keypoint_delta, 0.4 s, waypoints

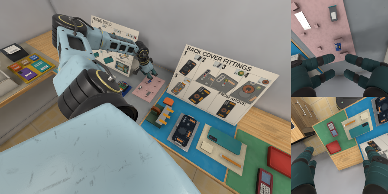R 504 292 48, 0 100 0, -53 0 85, 112, tips 19 -66 131, 19 66 131, -19 66 131, -19 -66 131. L 24 562 566, 23 96 16, -60 1 80, 18, tips 19 17 109, 19 -17 109, -19 -17 109, -19 17 109. Base. Head 58 55. Camera 624, 0 82 57, 100 0 0

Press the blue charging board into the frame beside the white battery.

R500500500 L525540509492498508499499514t500500500i500500500m500500500r500500500 B500500500
